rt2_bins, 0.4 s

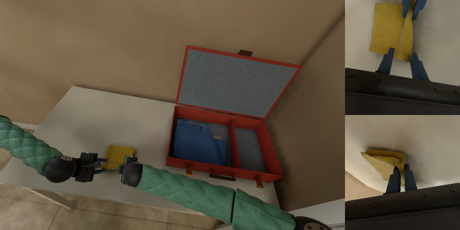R 597 -85 33, 32 47 -82, -86 -22 -47, 10. L 561 5 55, 51 -25 -82, -86 -22 -47, 36. Base. Camera 357 -304 799, 64 10 -76, 30 -95 12

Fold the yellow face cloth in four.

0 128 128 128 128 128 128 240 138 139 142 118 151 128 173 128 128 128
